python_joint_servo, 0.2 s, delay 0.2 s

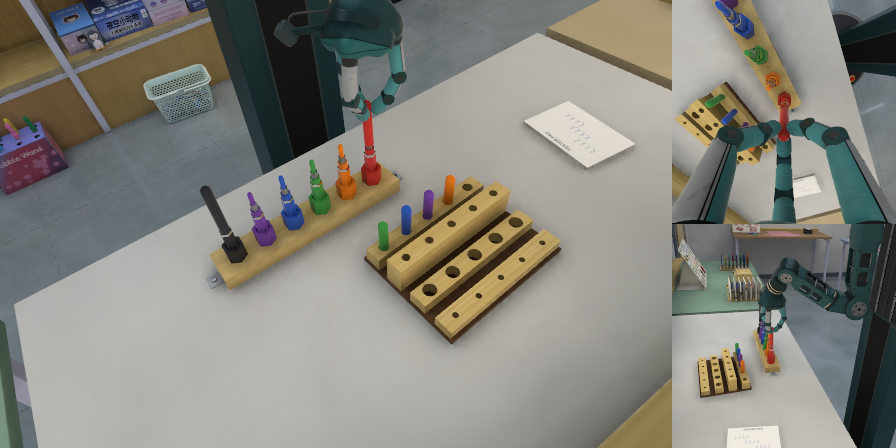R joints 10 -9 133 -30 -95 -139, 328 -100 173, 0 0 -100, -48 88 0, 9, tips 0 -13 152, 11 7 152, -10 6 152. Torso joints 817. Camera 746 -411 546, -56 31 -77, 59 80 -11
arm.servo_j([0.177, -0.159, 2.314, -0.527, -1.659, -2.434])
arm.gripper.move(0.009)
arm.move_thumb(0.000, -0.013, 0.152)
arm.move_index(0.011, 0.007, 0.152)
arm.move_middle(-0.010, 0.006, 0.152)
torso.move(0.817)

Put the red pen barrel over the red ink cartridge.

arm.servo_j([0.172, -0.159, 2.297, -0.547, -1.664, -2.394])
arm.gripper.move(0.000)
arm.move_thumb(0.000, -0.004, 0.147)
arm.move_index(0.001, -0.001, 0.145)
arm.move_middle(0.001, -0.003, 0.145)
